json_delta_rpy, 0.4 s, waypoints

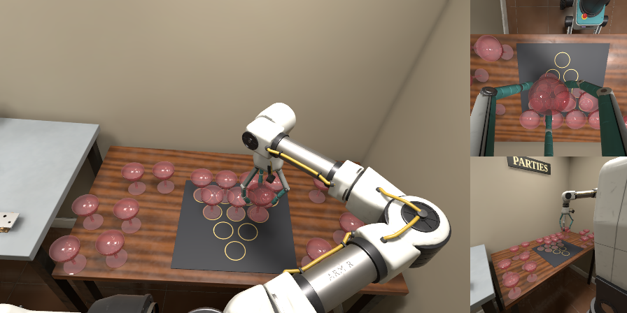R 519 -345 984, 0 -1 -100, 50 86 -1, 75, tips 0 -43 199, 39 22 200, -37 22 200. Base. Camera -76 -215 1733, 71 -4 -70, 1 -100 7

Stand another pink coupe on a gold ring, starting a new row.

{"arm": {"position": {"x": -0.1, "y": 16.5, "z": -0.4}, "rotation": {"roll": 0.5, "pitch": 0.0, "yaw": -0.8}, "grip": 0.34, "thumb": {"thumb_x": 0.0, "thumb_y": 3.6, "thumb_z": -0.8}, "index": {"index_x": -4.5, "index_y": -3.4, "index_z": -0.4}, "middle": {"middle_x": 4.5, "middle_y": -3.0, "middle_z": -1.2}}, "base": {"forward": -0.4, "left": 0.7, "turn_left": 0.0}}
